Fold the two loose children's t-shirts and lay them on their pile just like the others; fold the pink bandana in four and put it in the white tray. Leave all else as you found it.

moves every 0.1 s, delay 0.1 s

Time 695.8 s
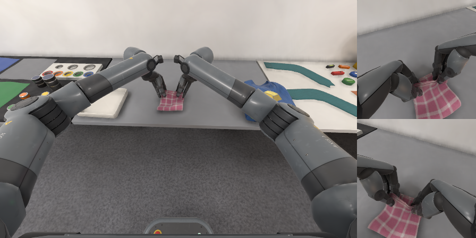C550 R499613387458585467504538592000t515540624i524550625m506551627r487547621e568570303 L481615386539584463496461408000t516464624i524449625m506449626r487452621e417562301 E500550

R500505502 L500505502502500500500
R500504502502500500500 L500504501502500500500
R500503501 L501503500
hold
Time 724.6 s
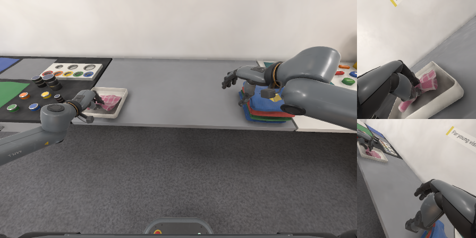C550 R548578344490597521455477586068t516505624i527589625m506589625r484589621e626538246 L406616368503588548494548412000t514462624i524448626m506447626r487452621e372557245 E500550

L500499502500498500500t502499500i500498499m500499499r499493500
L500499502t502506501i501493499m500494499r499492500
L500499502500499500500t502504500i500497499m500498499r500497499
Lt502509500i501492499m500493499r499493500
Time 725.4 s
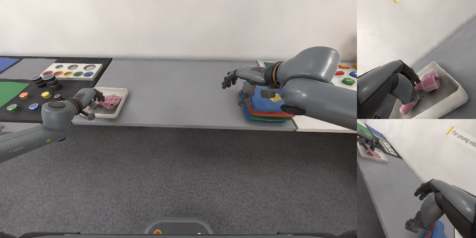C550 R548578344490597521455477586068t516505624i527589625m506589625r484589621e626538246 L406615369502589546496546412015t517469624i525437624m506437624r486437621e373555247 E500550

L500498500t500502500i500498500m500498500r500498500
L500496500498500500500t500506500i501494500m500494500r499494500
L500496498497500500500t500502500i500499500m500498500r500499500
L500493497496500500500t500507500i501493500m500493500r499493500
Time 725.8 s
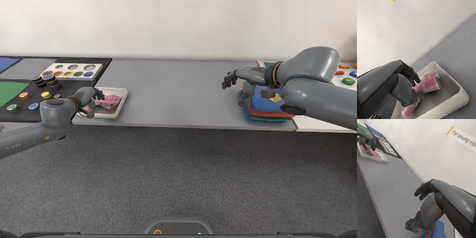C550 R548578344490597521455477586068t516505624i527589625m506589625r484589621e626538246 L406613369502590544496544410027t517475624i526431625m506431625r485431621e373552248 E500550

L500493497496500500500t500502500i500499500m500499500r500499500
L501491497t500506500i501494500m500494500r499494500
L500489497498500500500t500502500i500499500m500498500r500498500
L500486497498500500500t500507500i501493500m500493500r499493500
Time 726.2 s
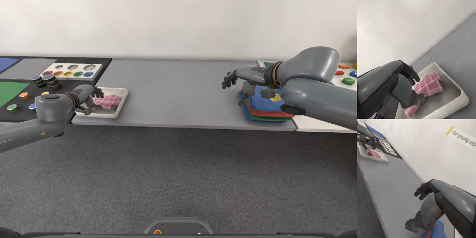C550 R548578344490597521455477586068t516505624i527589625m506589625r484589621e626538246 L406610368502592540496540408036t517480624i526427625m506427625r485426621e372546248 E500550

L500485497498500500500t500502500i500499500m500499500r500499500
L500483497t500505500i500495500m500495500r500495500
L501482496t500502500i500499500m500499500r500499500
L502480496t500504500i500496500m500496500r500496500
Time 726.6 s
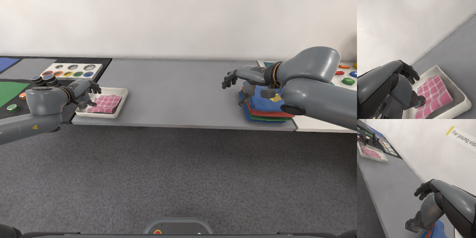C550 R548578344490597521455477586068t516505624i527589625m506589625r484589621e626538246 L406603366502593538496538407045t517484624i526422625m506422625r485422621e373539247 E500550

L502479496t500502500i500498500m500499500r500498500
L502482497t500502500i500497500m500498500r500498500
L502486498i500499500r500499500
L501492499
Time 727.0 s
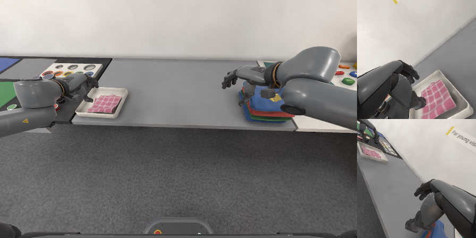C550 R548578344490597521455477586068t516505624i527589625m506589625r484589621e626538247 L407595365502593538496538407050t517487624i527420625m506420625r484420621e373534245 E500550

hold
L500500500
hold
hold
L499500503498500500500
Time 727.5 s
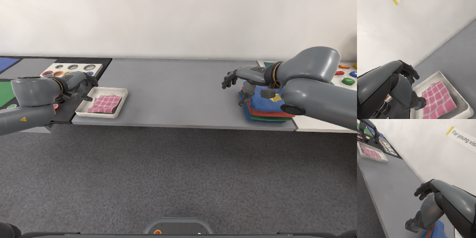C550 R548578344490597521455477586068t516505624i527589625m506589625r484589621e626538246 L407594365502593537496538407051t517487624i527419625m506419625r484419621e373532244 E500550

L499502507495500500500
L499504510493500499500
L499506513491500498500
L498508515489500498500
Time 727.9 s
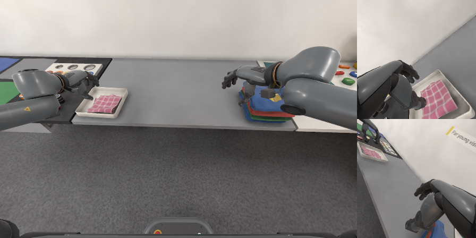C550 R548578344490597521455477586068t516505624i527589625m506589625r484589621e626538246 L407595368503595530496530405051t517487624i527419625m506419625r484419621e373534247 E500550

L498510517487500498500i500501500r500501500
L498512517486501497500m500501500e508506531
L498513516485501497500
L498513516485500498500
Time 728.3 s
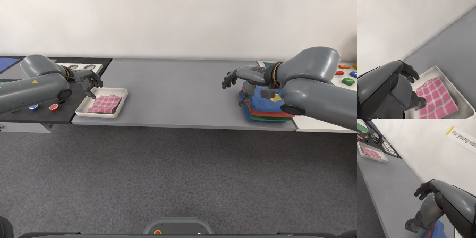C550 R548578344490597521455477586068t516505624i527589625m506589625r484589621e626538246 L406600374508599510496511401050t517487624i527420625m506420625r484420621e376537258 E500550

L498515515485500498500
L498516514486500497500
L498517512487500497500
L499517508490500498500
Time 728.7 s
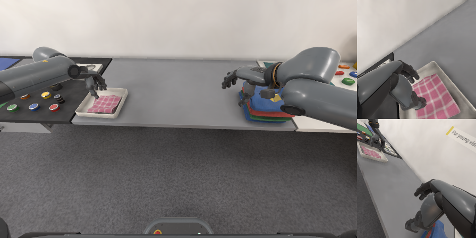C550 R548578344490597521455477586068t516505624i527589625m506589625r484589621e626538246 L406607380512599488496488401050t517487624i527420625m506420625r484420621e381542272 E500550

L500515504493500500500
L499512501
L499509500499499500500
L499505500
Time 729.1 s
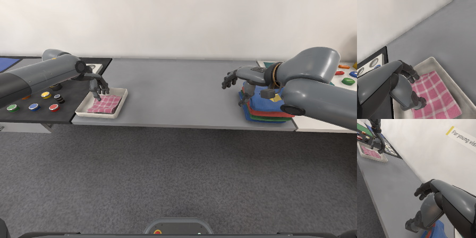C550 R548578344490597521455477586068t516505624i527589625m506589625r484589621e626538246 L405613381513597479496479402050t517487624i527420625m506420625r484420621e386546279 E500550

L500501500500500500500
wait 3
L500500500
L500503500
L500505500
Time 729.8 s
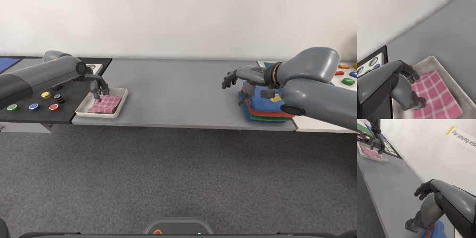C550 R548578344490597521455477586068t516505624i527589625m506589625r484589621e626538246 L405614381513597479496479402050t517487624i527420625m506420625r484420621e386546280 E500550

L500506500
L500506500
L500506499
L500506499
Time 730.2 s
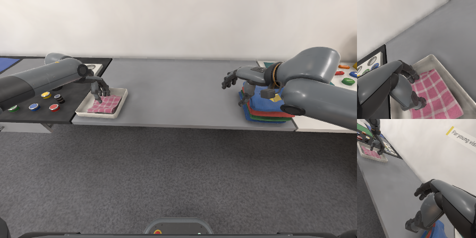C550 R548578344490597521455477586068t516505624i527589625m506589625r484589621e626538246 L405616381513597479496479402050t517487624i527420625m506420625r484420621e386547280 E500550

L500505499
hold
L500502499
Lm500499500
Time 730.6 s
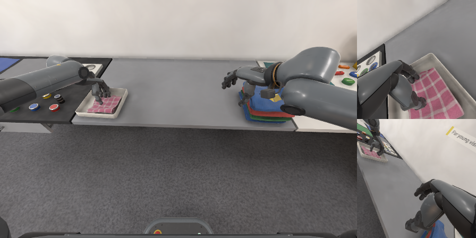C550 R548578344490597521455477586068t516505624i527589625m506589625r484589621e626538246 L405618381513597479496479402050t517487624i527420625m506420625r484420621e386548280 E500550

hold
L500502500
hold
L500502499
L499502498r500499500
L499502498
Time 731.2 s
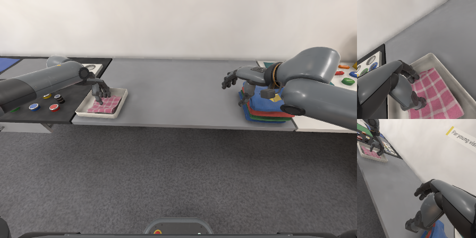C550 R548578344489597521455477586068t516505624i527589625m506589625r484589621e626538247 L405618381513597479496480402050t517487624i527420625m506420624r484420621e386548280 E500550

L498502497
L498502495m500498501
L498501494
L497501495
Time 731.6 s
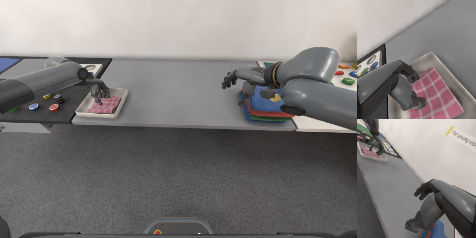C550 R548578344489597521455477586068t516505624i527589625m506589625r484589621e626538247 L405618380513597479496480402050t517487624i527420625m506420624r484419621e385548279 E500550

L497502495
L498502495
L498502495m500500501
L498502496
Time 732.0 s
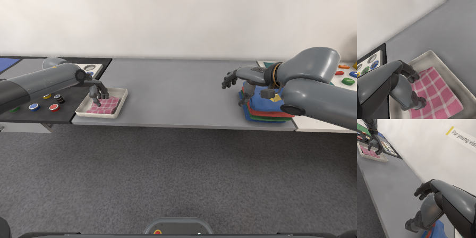C550 R548578344489597521455477586068t516505624i527589625m506589625r484589621e626538247 L404618378513597479496480402051t517487624i527420625m506419625r484419621e384547277 E500550

L498502496
hold
L499502498
Lm500499500
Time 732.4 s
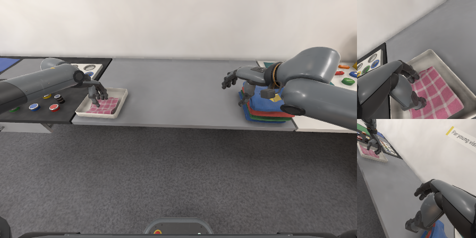C550 R548578344489597521455477586068t516505624i527589625m506589625r484589621e626538247 L403618377513597480496480402050t517487624i527420625m506420625r484419621e383547276 E500550

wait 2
L500502500
L502502501m500500499
L503502501
L504502501
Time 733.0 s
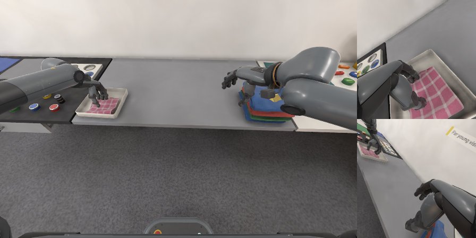C550 R548578344490597521455477586068t516505624i527589625m506589625r484589621e626538247 L403618377513597479496480402050t517487624i527420625m506420624r484419621e383547276 E500550

L505501502m500499501
L504501502
L503501501
hold
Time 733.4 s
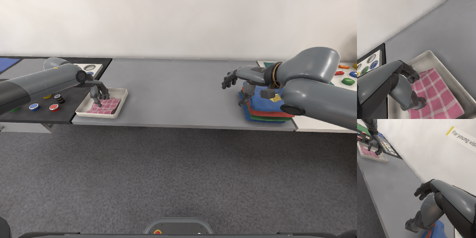C550 R548578344490597521455477586068t516505624i527589625m506589625r484589621e626538247 L405618378513597479496479402050t517487624i527420625m506421624r484420621e384547277 E500550

hold
L500502500
Lm500498501
R500500500 L500500500
L500497500
L500494500
L500490501
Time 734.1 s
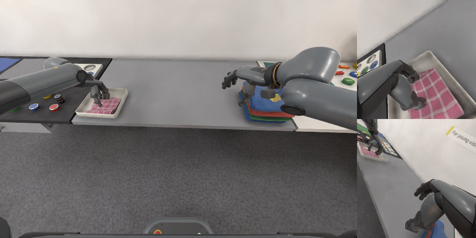C550 R548578344490597521455477586068t516505624i527589625m506589625r484589621e626538246 L405618377513597479496479402050t517487624i527420625m506420625r484419621e384547277 E500550

L500489501501503501500t500497500i500501500m500501500r500505500
L499490502503509501500t500493499i500504500m500503499r501506500
L499492502505513501500t500497500i500502500m500502499r500504500
L497494503506514501500t501490499i500506500m500504499r500504500
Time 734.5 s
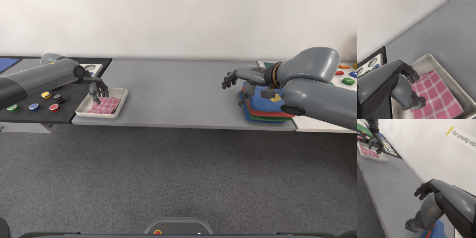C550 R548578344490597521455477586068t516505624i527589625m506589625r484589621e626538246 L405614378511597480490481402047t517485624i526421625m506420625r485423621e384546276 E500550

L497495503505514501500t500501500i500501500m500502500r500498500
L496496504505514502500i500499500
L496498503506514502500t500504500i500499500m500501500r500498500
L496499503506514501500m500501500
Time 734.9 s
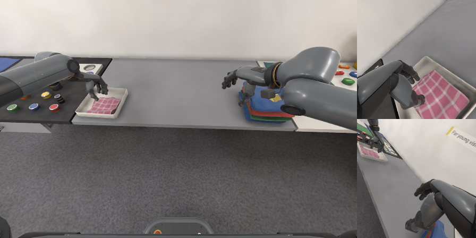C550 R548578344490597521455477586068t516505624i527589625m506589625r484589621e626538246 L404612380505599486470489405041t517481623i526424625m506423624r485424621e384547276 E500550

L496499502505514501500t500498500i500501500m500500501r500502500
L496500502505514502500t500492500i500504500m500501500
L496501502506514502500t500499500i500501500r500502500
L496501502506514501500t500492499i500506499m500504499
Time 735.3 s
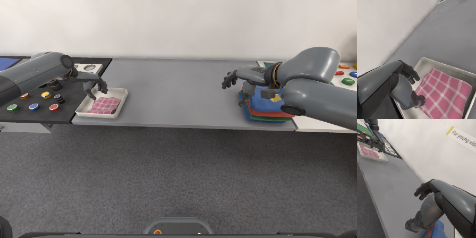C550 R548578344490597521455477586068t516505624i527589625m506589625r484589621e626538246 L402611381501600494450495413040t517481623i526425625m506423625r485424621e384548276 E500550

L496502502505514501500t500501500i500501500m500502500r500502500
L496503502505514502500t500497500i500502500m500501500
L496503502505513502500t500494499i500503500m500501500r500502500
L496503501504511501500t500502500i500499500e503502503
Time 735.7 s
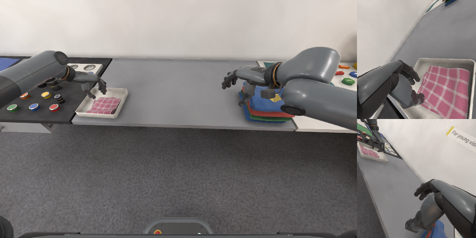C550 R548578344490597521455477586068t516505624i527589625m506589625r484589621e626538246 L400612382498600503433501426033t517477623i526428624m506426624r485426621e385551277 E500550

L497502500503508501500i500499500m500502500
L498501500502506501500t500505501
L499501500502504500500
hold
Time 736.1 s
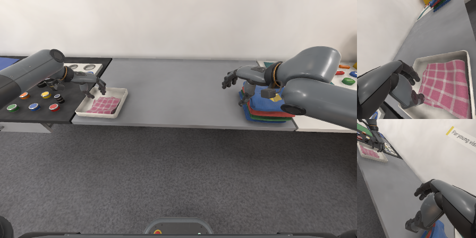C550 R548578344490597521455477586068t516505624i527589625m506589625r484589621e626538246 L399613383498600508423503436034t517478623i526428624m506428624r485427621e386552279 E500550

hold
L500500500
hold
L500500499
L500500497 B502500500
L500500495 B505500500
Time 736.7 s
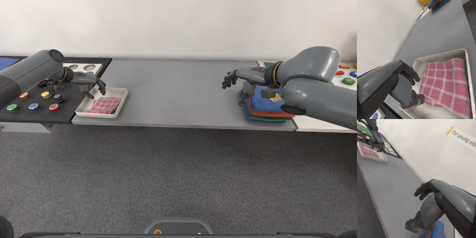C550 R548578344490597521455477586068t516505624i527589625m506589625r484589621e626538246 L398613383498600509423504437034t517479624i526428624m506428624r485427621e386552278 E500550

L500500493 B508500500
L500501491 B509500499
R501500500500501500500 L500500490 B511500499
L501499488500501500500 B513500499
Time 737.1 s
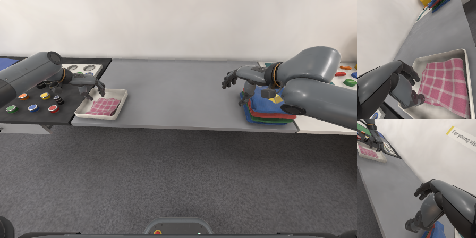C550 R548578344490597521455477586068t516505624i527589625m506589625r484589621e626538246 L399613380498600509423504437034t517479624i526428624m506428624r485427621e383551275 E500550

L501499487 B514500499
L500501486 B515500499
L500501485 B515500499
L500500485 B515500499
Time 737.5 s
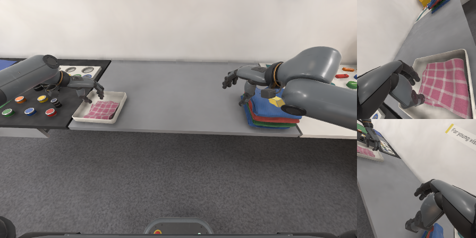C550 R548577344490597521455477586068t516505624i527589625m506589625r484589621e626538246 L399613374498600509422504438034t517479624i526428624m506428624r485427621e380550270 E500550

L500500485 B515500499
L500499486 B514500499
L499500487 B513500499
R499500500 L499500489 B511500500
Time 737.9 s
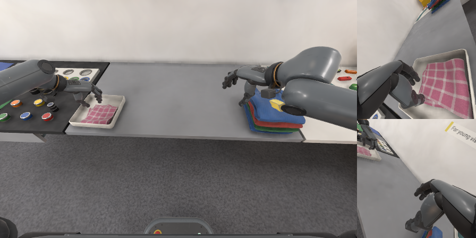C550 R548577344490597521455477586068t516505624i527589625m506589625r484589621e626538246 L399613368498600509422504437034t517479624i526428624m506428624r485427621e377547264 E500550

L499499490 B509500500
L500500492 B507500501
L500499495 B505500501
L499500497
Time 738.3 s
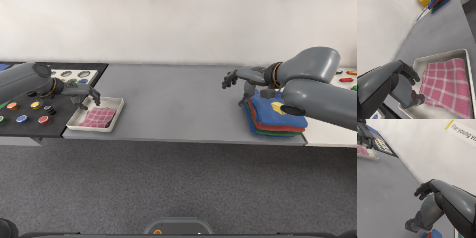C550 R548578344490597521455477586068t516505624i527589625m506589625r484589621e626538246 L398613363498600509422504437034t517479624i526428624m506428624r485427621e376545260 E500550

hold
L499500499500499500500
hold
R500500501 L500500500
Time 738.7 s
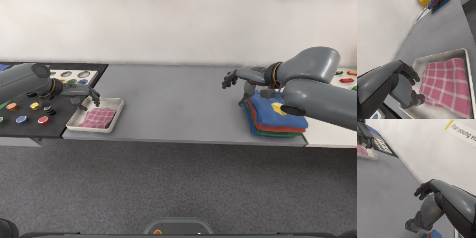C550 R548577344490597521455477586068t516505624i527589625m506589625r484589621e626538246 L398613363498600509422505437034t517479624i526428624m506428624r485427621e376545260 E500550

hold
R500500500 L501500501
hold
hold
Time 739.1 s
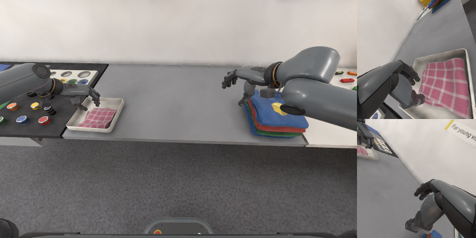C550 R548578344490597521455477586068t516505624i527589625m506589625r484589621e626539246 L398613363498600509423504437034t517479624i526428624m506428624r485427621e376545260 E500550

Lt500501500i500498500m500498500r500499500
L501501500501502501500t500502500r500498500
L502502500502504501500t500501500r500499500
L503504500503505502500t500504500i500497500m500496500r500496500
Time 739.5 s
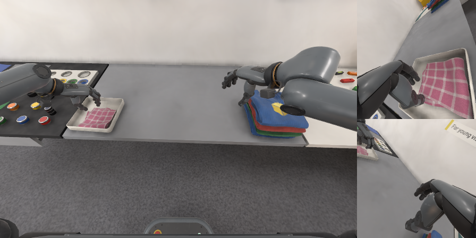C550 R548578344490597521455477586068t516505624i527589625m506589625r484589621e626538246 L399614363497599510421504439037t517480624i526426624m506426624r485426621e376545260 E500550

L502505501503505502500t500501500i500499500m500499500r500499500
L502506501502505502500t500505500i500496500m500496500r500496500
L502507501502504502500t500503500
L502508501502503501500
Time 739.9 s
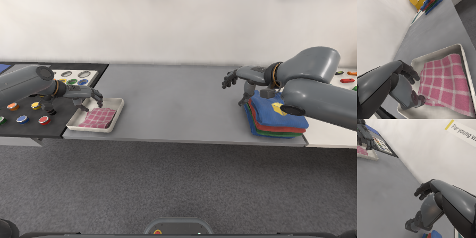C550 R548578344490597521455477586068t516505624i527589625m506589625r484589621e626538247 L400616364496599514417504445043t517483624i526423624m506423624r485423621e376546260 E500550

L501509500
L500507500
L500505500
L500504500
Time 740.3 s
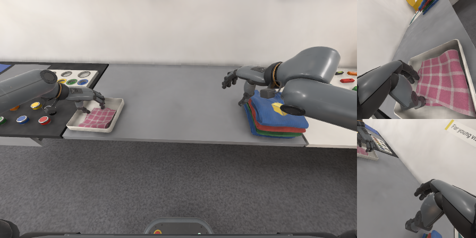C550 R548578344490597521455477586068t516505624i527589625m506589625r484589621e626538247 L400619364495599516416505446046t517484624i526422624m506422624r485422621e376548261 E500550

L500503500
L500503500
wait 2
Lt500501500
hold
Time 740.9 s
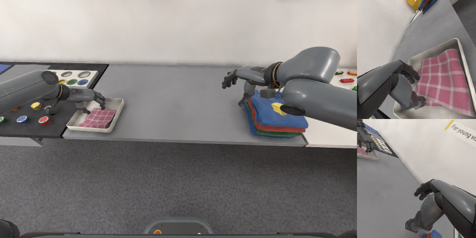C550 R548578344490597521455476586068t516505624i527589625m506589625r484589621e626538247 L400620364495599516416504446046t517485623i526422624m506422624r485422621e376548261 E500550

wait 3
L500502500499501501500
L500502500498502501500t500500501
L500502500499503501500i500501500m500501500
L499503501500504500500t500499500m500500501r500502500
L499503501500506500500t501491499i500504500m500502500r500505500
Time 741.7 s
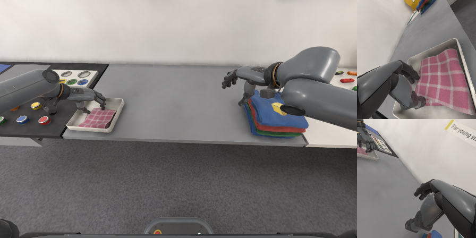C550 R548578344490597521455476586068t516505624i527589625m506589625r484589621e626538247 L400620364494599514414502448046t517485624i526422624m506422624r485422621e376549262 E500550

L500503501500508500500t501483497i499509499m500505499r500506500
L500502502500509499500t501478495i499512498m500507498
L500502501500509500500t501489498i499508499m500505499r500504500
L500502501500509500500t500501501i500502500m500503500r500505500
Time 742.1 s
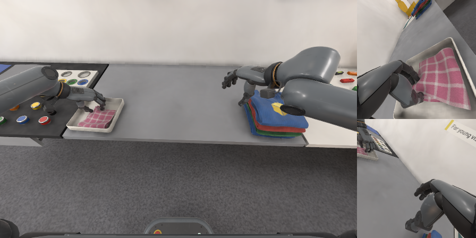C550 R548578344490597521455476586068t516505624i527589625m506589625r484589621e626538247 L400620365496599515409503458026t518470622i526429624m506426624r485427621e377551265 E500550

L499501501500509500500t499508503i500498501m500501501
L500501502499508500500t499509502i500496501m500499501r500501500
L500502502499507500500t499510502i500495501m500497501r500496500
L500502502500507500500t500510501i500495501r499493500
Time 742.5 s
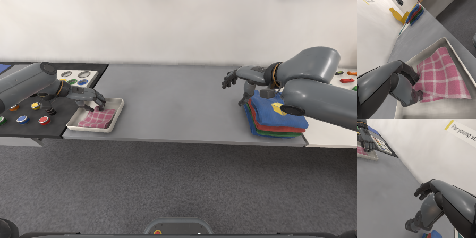C550 R548577344490597521455476586068t516505624i527589625m506589625r484589621e626538247 L400620365498599515405503470025t517471622i526431624m506429624r486432621e379553268 E500550

L499502502500507500500t500509501i500495501
L499503501500505500500t500509501m500499500
L500503501500503500500i500497500m500499500
L500503500500502500500t500506500
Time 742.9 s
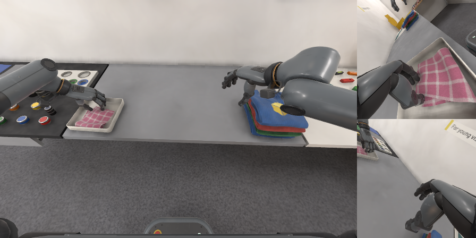C550 R548578344490597521455476586068t516505624i527589625m506589625r484589621e626538247 L400620366499599516402503479037t517479623i526426625m506426625r485425621e381555271 E500550

Lt500505500
Li500501500
hold
Lt501499500m500501500r500503500
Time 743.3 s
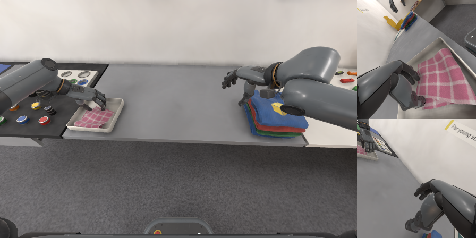C550 R548578344490597521455476586068t516505624i527589625m506589625r484589621e626538247 L400620366499599516402502481042t516484623i526425625m506425625r485425621e381555271 E500550

Lt501493500i500503500m500502500r501506500
L499502500t501488499i500506499m500503499
L500500500t501488498m500503499
L500497500t501492499i500504499m500503499r500503500
L500492500t500499500r500503500
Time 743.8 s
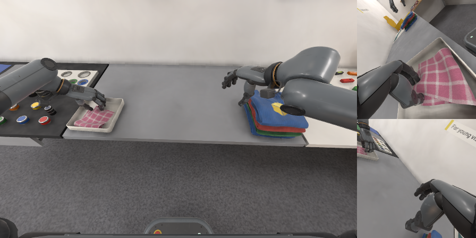C550 R548578344490597521455476586068t516505624i527589625m506589625r484589621e626538247 L400620366499599516402502481032t517476623i526428624m506428624r485430621e381555271 E500550

L500490500500498500500m500502500
L499491500499493500500t500504501i500499501m500499501r500499500
L497493500499488499500t500506501i500496501m500497501r499494500
L496495499499485499500t500508501i500495501m500496501r499492500
